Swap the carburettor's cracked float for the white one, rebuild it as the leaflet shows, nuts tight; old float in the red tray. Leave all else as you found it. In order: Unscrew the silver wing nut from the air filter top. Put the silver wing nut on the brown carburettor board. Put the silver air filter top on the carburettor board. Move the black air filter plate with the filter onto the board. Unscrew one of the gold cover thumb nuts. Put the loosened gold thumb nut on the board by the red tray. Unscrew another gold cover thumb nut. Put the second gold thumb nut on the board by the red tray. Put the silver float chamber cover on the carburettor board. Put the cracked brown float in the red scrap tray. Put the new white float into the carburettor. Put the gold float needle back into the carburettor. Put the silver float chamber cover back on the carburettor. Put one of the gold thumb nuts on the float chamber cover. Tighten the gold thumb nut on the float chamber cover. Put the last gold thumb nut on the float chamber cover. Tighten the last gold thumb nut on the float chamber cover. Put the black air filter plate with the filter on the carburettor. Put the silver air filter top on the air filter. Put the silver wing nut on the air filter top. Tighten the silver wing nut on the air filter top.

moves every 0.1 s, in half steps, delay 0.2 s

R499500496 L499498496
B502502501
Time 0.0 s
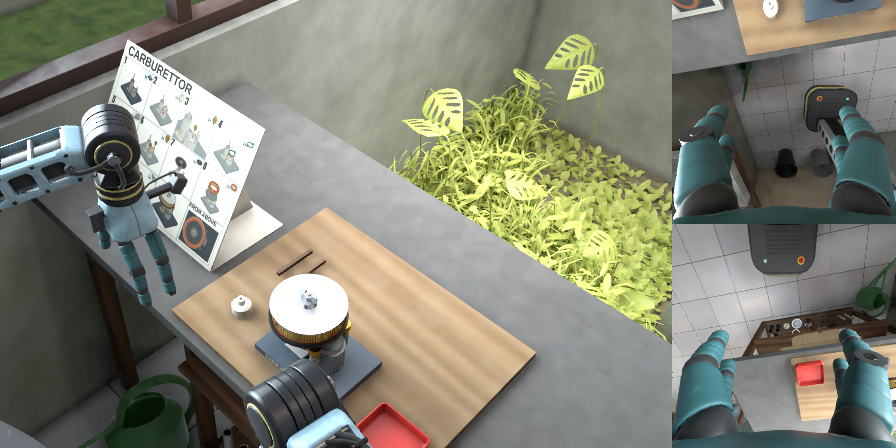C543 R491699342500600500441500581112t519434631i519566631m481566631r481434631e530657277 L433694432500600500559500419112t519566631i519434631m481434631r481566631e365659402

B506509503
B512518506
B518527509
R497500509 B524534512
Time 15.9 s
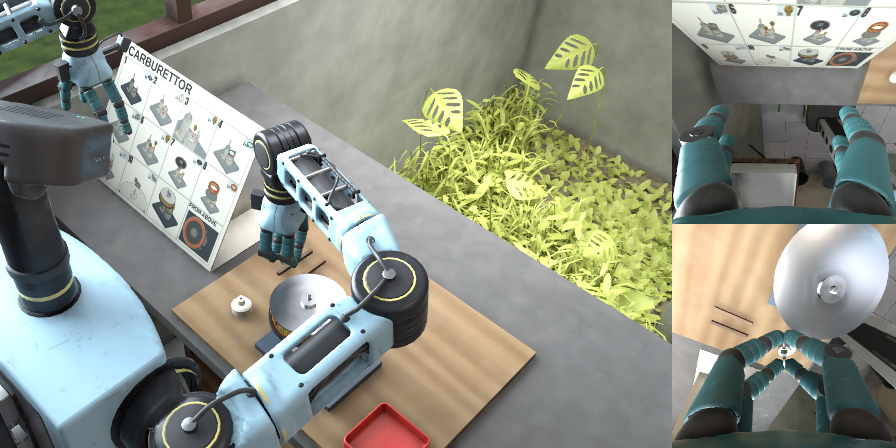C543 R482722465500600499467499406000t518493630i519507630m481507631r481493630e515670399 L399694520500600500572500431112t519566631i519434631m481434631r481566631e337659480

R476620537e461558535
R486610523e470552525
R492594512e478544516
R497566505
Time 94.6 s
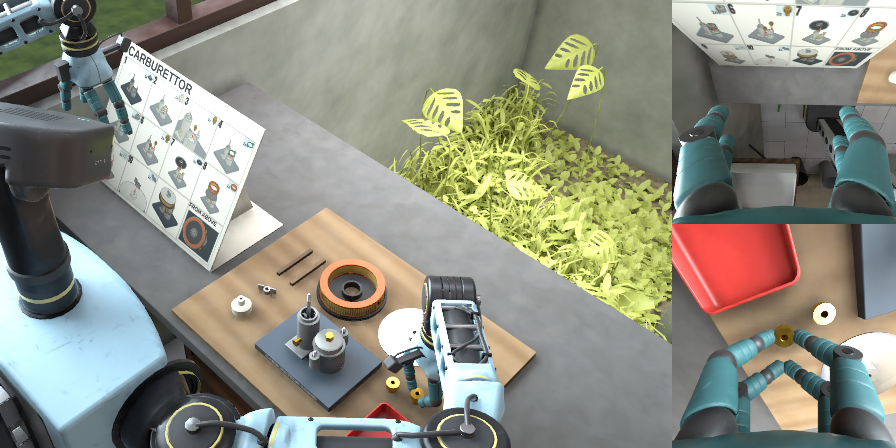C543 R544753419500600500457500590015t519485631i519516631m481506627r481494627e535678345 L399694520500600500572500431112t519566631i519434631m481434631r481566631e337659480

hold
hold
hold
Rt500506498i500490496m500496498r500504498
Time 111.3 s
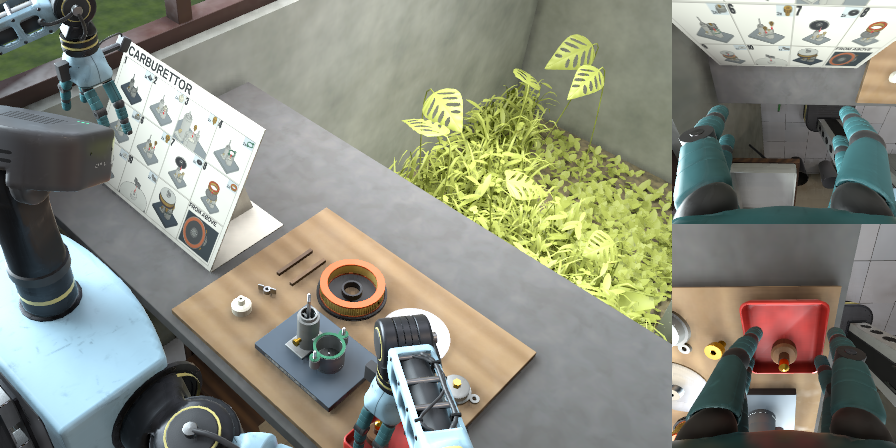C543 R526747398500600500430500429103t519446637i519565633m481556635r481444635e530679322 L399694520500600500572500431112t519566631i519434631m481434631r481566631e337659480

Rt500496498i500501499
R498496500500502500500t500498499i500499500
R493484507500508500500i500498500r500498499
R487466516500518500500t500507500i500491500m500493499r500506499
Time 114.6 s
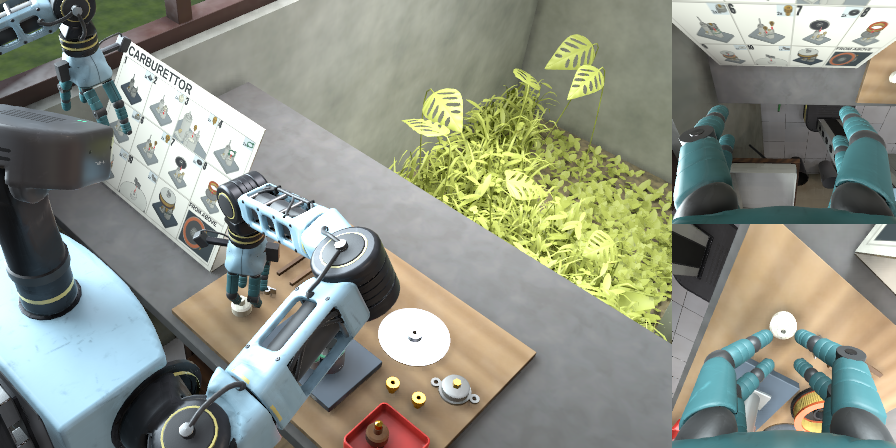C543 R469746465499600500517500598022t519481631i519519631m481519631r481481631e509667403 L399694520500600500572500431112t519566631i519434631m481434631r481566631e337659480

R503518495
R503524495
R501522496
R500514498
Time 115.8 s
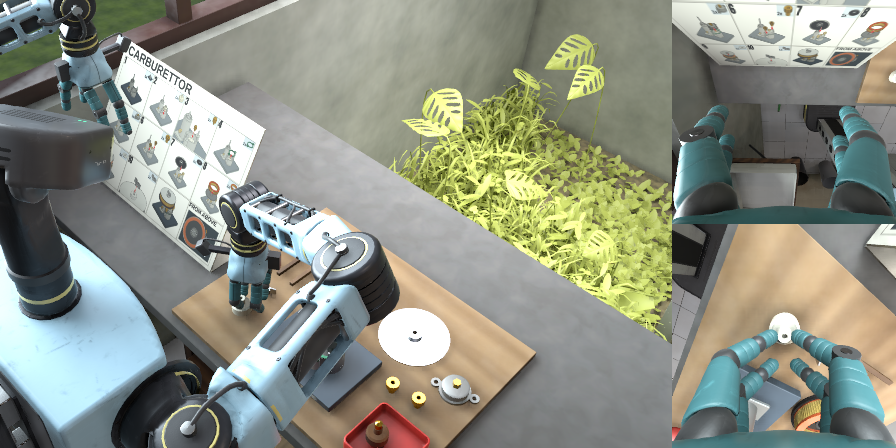C543 R469750464499600500517500598011t519487632i519514631m481513631r481488631e509670404 L399694520500600500572500431112t519566631i519434631m481434631r481566631e337659480

Rt500507497i500490496m500492496r500509496
Rt500506498r500507497
hold
Rm500497499
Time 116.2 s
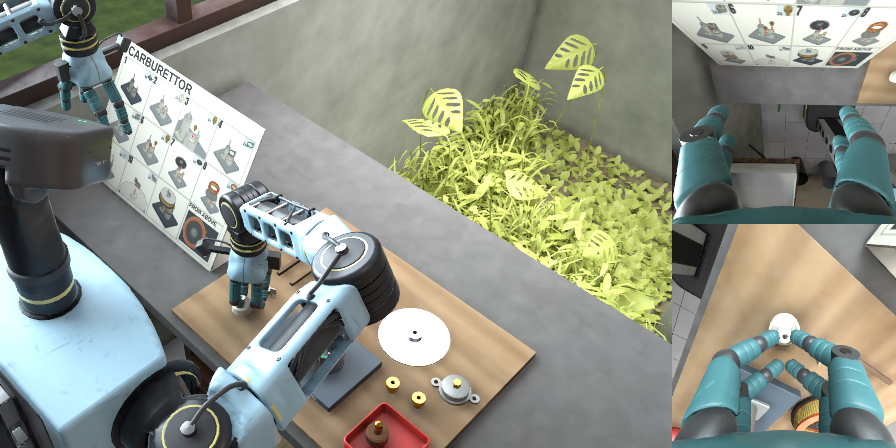C543 R469750464499600500517500598009t519489631i519513631m481507628r481494629e509670404 L399694520500600500572500431112t519566631i519434631m481434631r481566631e337659480

hold
hold
R501486496
R503470495
R510444488
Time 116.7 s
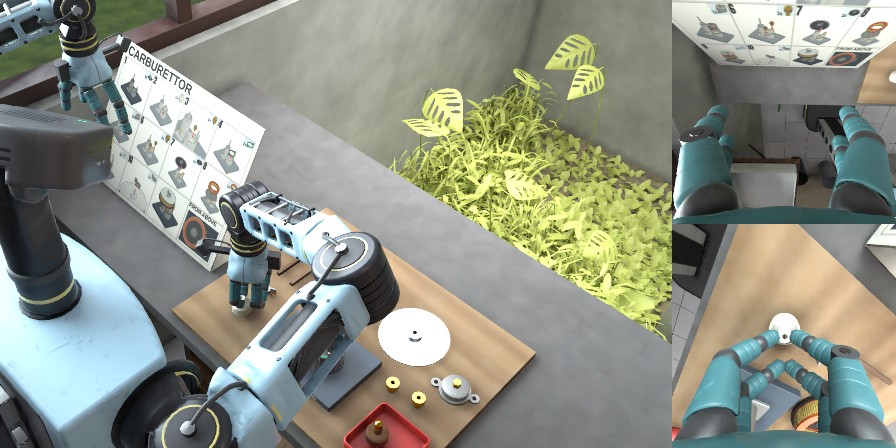C543 R469750464499600500517500598009t519488631i519513631m481507628r481494629e509670403 L399694520500600500572500431112t519566631i519434631m481434631r481566631e337659480

R519420483
R533402470e526446459
R546390462
R559388453
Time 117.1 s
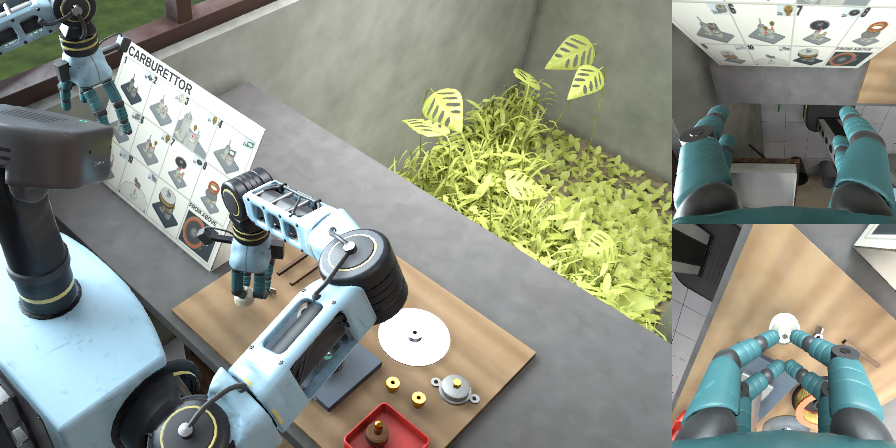C543 R472738462499600501517499599009t519488631i519513631m481507628r481494629e512663399 L399694520500600500572500431112t519566631i519434631m481434631r481566631e337659480

R566392446
R575402441
R580412434498500498500e537468417
R589430428e538478410
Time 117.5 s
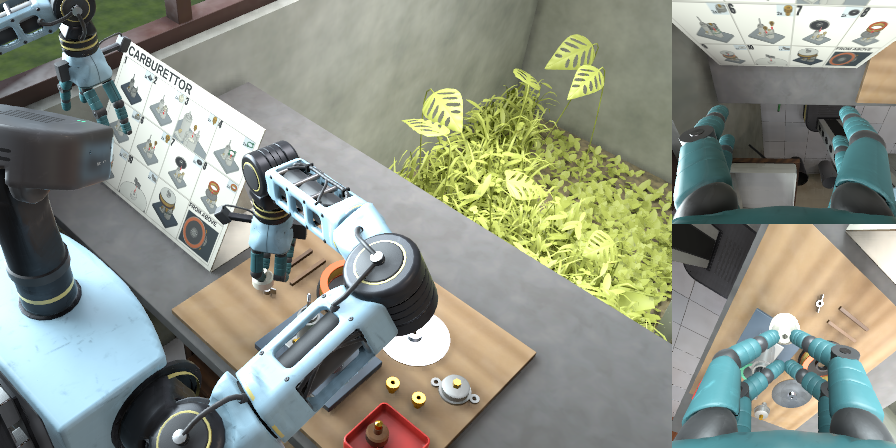C543 R485717452499600501517499598008t519488631i519513631m481507628r481494629e520655386 L399694520500600500572500431112t519566631i519434631m481434631r481566631e337659480

R593452423e537490407
R591494426e538510412
R582538433e534526427
R564582449e530540448
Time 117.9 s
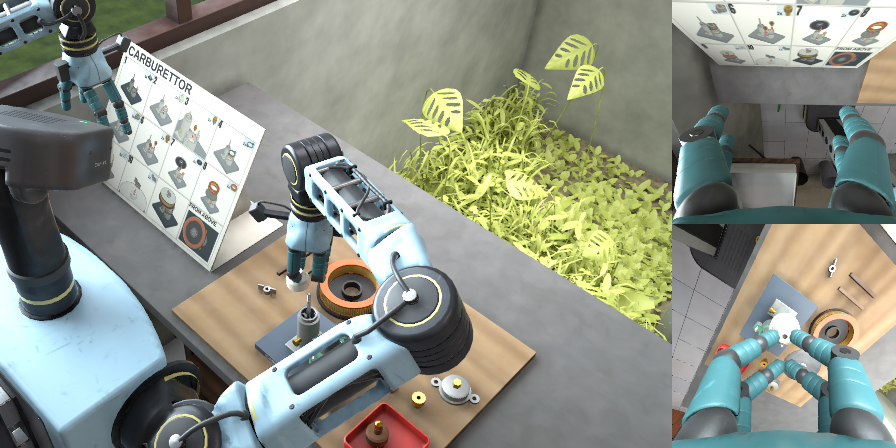C543 R501711440500600501517499599008t519488631i519513631m481507628r481494629e527653369 L399694520500600500572500431112t519566631i519434631m481434631r481566631e337659480

R543606464e524546472
R523602478e516542489
R510584488e510532500
R503558493
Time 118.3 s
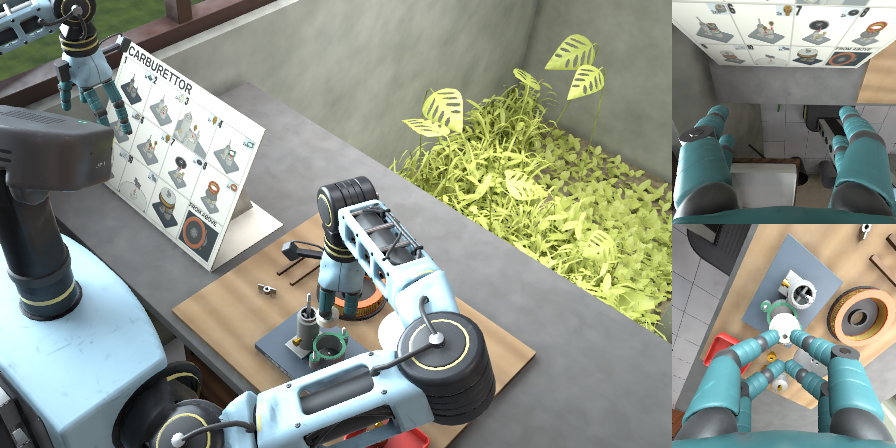C543 R508728435500600500517500599008t519488631i519513631m481507628r481494629e531660362 L399694520500600500572500431112t519566631i519434631m481434631r481566631e337659480

R501536496
R499516496
hold
hold
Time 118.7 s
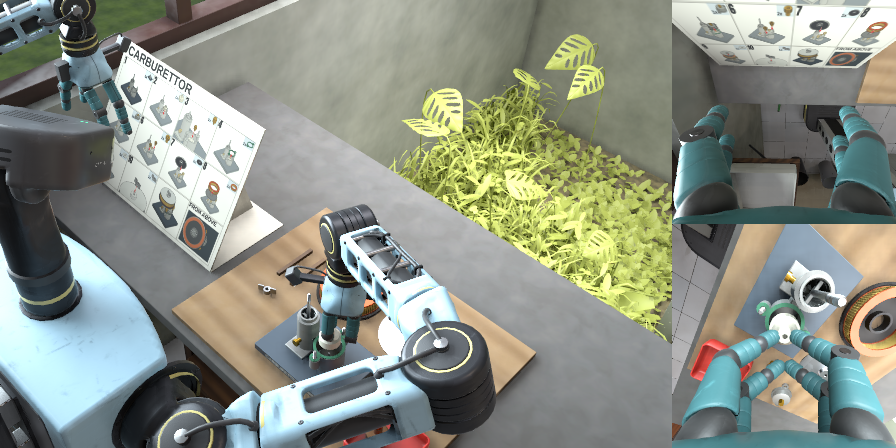C543 R508734434500600500517500598008t519488631i519513631m481507628r481494629e532663363 L399694520500600500572500431112t519566631i519434631m481434631r481566631e337659480

R500500498
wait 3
R501508496503500504500
R501518496503500506500
R501526496
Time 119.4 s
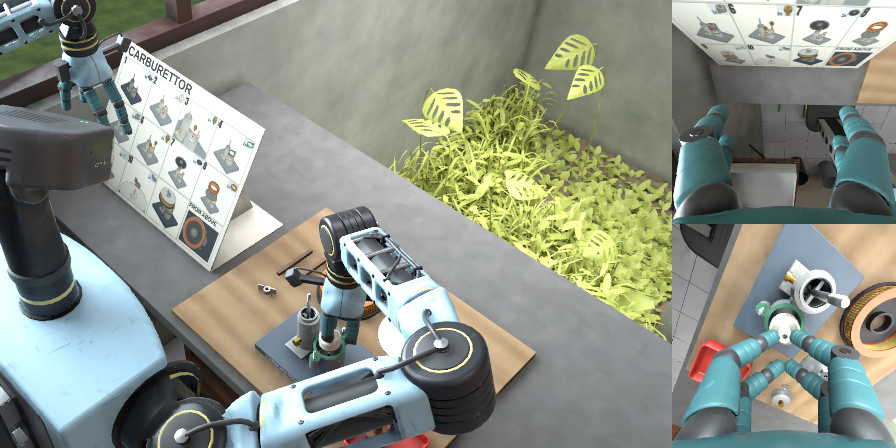C543 R508735434499600501517499598008t519488631i519513631m481507628r481494629e532663363 L399694520500600500572500431112t519566631i519434631m481434631r481566631e337659480

R500528498
R500530498
R500530498
R500524498502500500500
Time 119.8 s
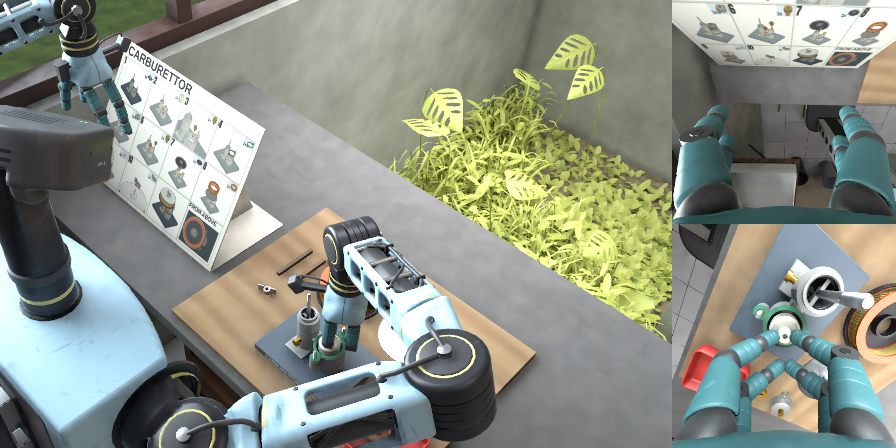C543 R508740434498600501517499598008t519488631i519513631m481507628r481494629e533666363 L399694520500600500572500431112t519566631i519434631m481434631r481566631e337659480

R499518496
hold
hold
R500500498
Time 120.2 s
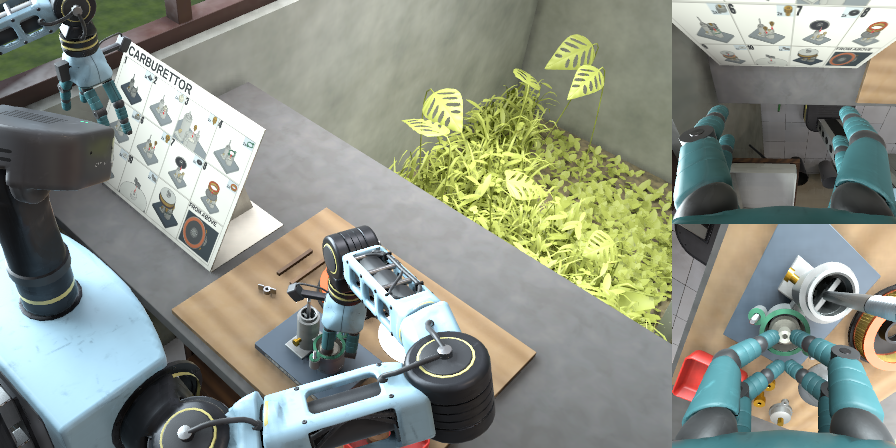C543 R508744434498600502517499598008t519488631i519513631m481507628r481494629e533668363 L399694520500600500572500431112t519566631i519434631m481434631r481566631e337659480

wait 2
Rt500503499i500495498m500499499r500501499
Rt500499500i500499500m500499500r500499500
Rt500498500i500502500m500502500r500498500
Rt500497500i500503500m500503500r500497500
Rt500498500r500498500
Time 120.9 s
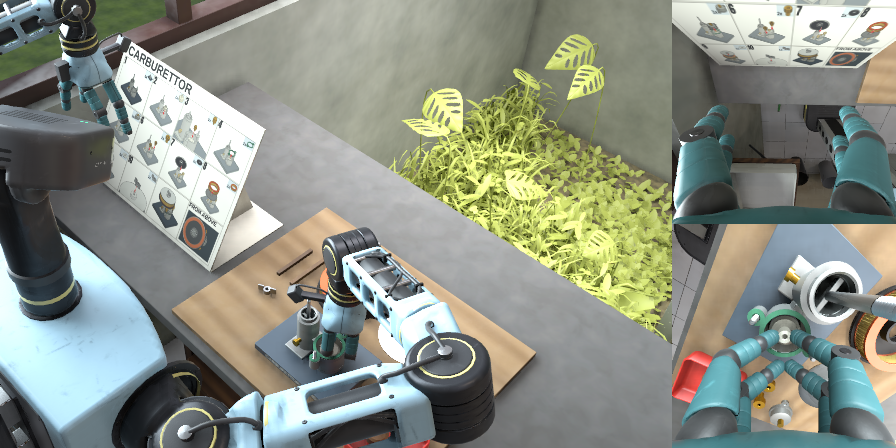C543 R508744434498600502517499598011t519487631i519514631m481508628r481492629e533668363 L399694520500600500572500431112t519566631i519434631m481434631r481566631e337659480

hold
R502492498
R502480498
R506468489t500496500i500504500m500502500r500498500
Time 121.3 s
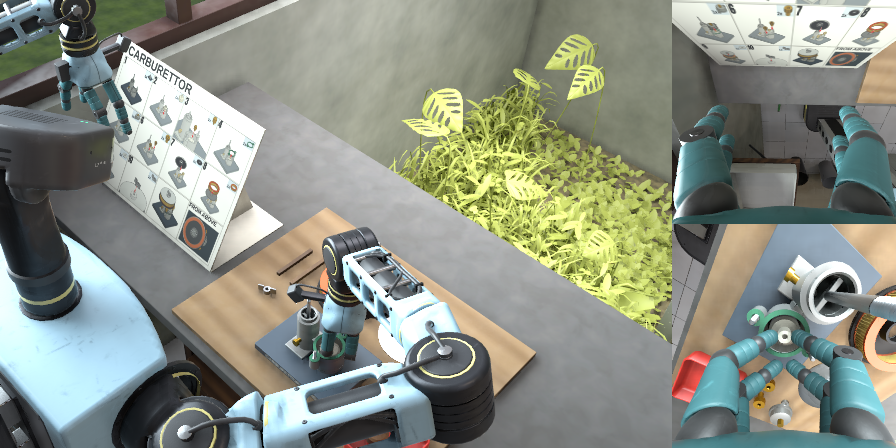C543 R508743434498600502517499598012t519486630i519515630m481510628r481491629e533668363 L399694520500600500572500431112t519566631i519434631m481434631r481566631e337659480

R513464471i500502500m500503501r500496501
R527470447m500505501r500494501e504488442
R541480420498500498500m500505502r500494501e504494418
R552494402i500500501m500505502r500495502e503506396
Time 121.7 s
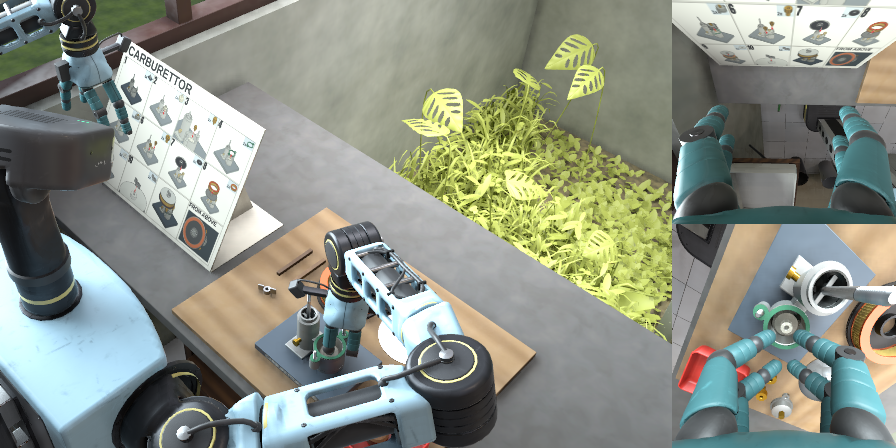C543 R510738432498600502517498598019t519483631i519518630m481512629r481488629e534666358 L399694520500600500572500431112t519566631i519434631m481434631r481566631e337659480

R557504393e497518387
R557512395498500498500r500498501
R554518398
R546520413
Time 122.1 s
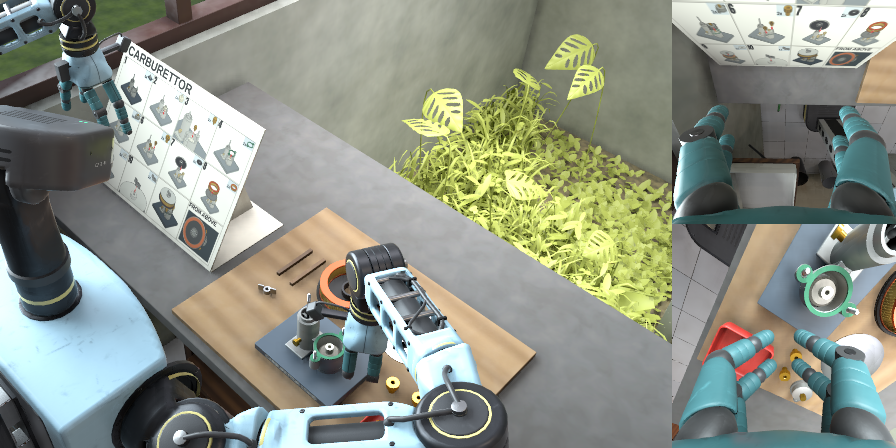C543 R519737416499600502517498599019t519482631i519518631m481517631r481483631e533668338 L399694520500600500572500431112t519566631i519434631m481434631r481566631e337659480

R533520434496500499500
R521516458
hold
hold
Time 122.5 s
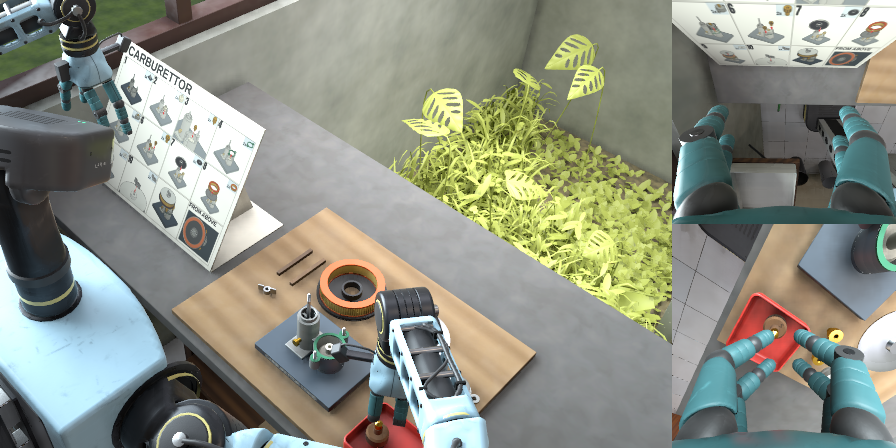C543 R526741402499600501517499599019t519482631i519518631m481517631r481482631e530673325 L399694520500600500572500431112t519566631i519434631m481434631r481566631e337659480

hold
hold
R500512498
R500524498
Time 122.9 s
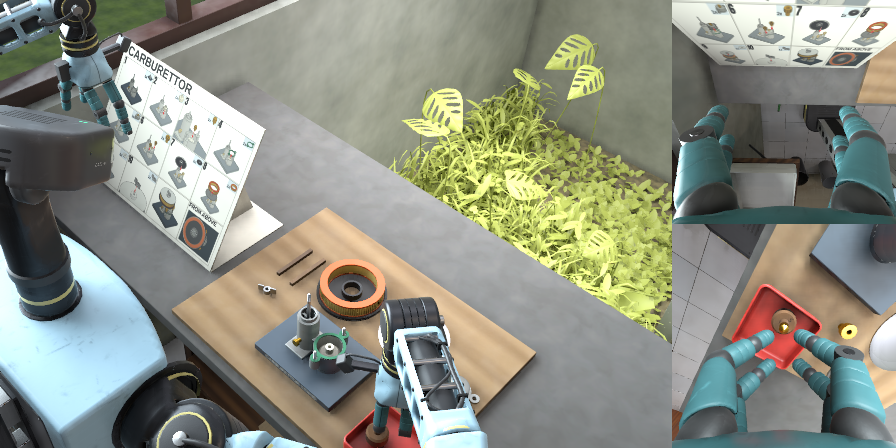C543 R527741400499600500517500599019t519482631i519518631m481517631r481482631e530673325 L399694520500600500572500431112t519566631i519434631m481434631r481566631e337659480

R500532498
R500530498
hold
R500508498
